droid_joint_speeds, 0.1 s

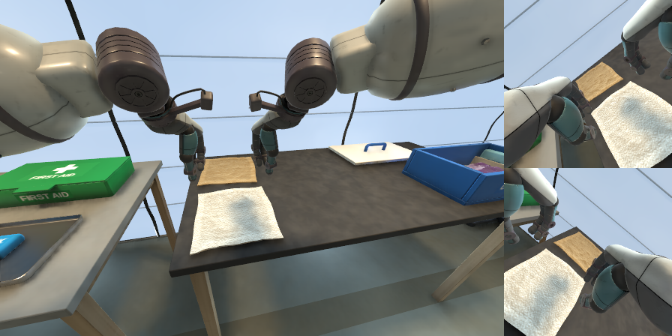R joints 1 134 49 123 86 -55 66, 689 -139 180, 0 -1 -100, 99 16 0, 30, tips 21 33 153, 30 83 155, 6 83 155. L joints 142 43 -84 121 73 -85 70, 691 54 182, 0 0 -100, -99 15 0, 30, tips 21 -33 153, 30 -83 154, 5 -83 155. Torso joints 246. Base. Head -11 29. Camera 277 -17 400, 86 -17 -48, -20 -98 0

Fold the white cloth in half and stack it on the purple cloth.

[0.01, 0.01, 0.00, 0.01, 0.00, -0.01, 0.01, 0.75, 0.000, 0.000, 0.000, 0.000, 0.000, 0.000, 0.000, 0.000, 0.000, 0.00, 0.01, 0.00, 0.01, 0.00, 0.00, 0.00, 0.75, 0.000, 0.000, 0.000, 0.000, 0.000, 0.000, 0.000, 0.000, 0.000, 0.000, 0.002, 0.051, 0.00, 0.00, 0.00]
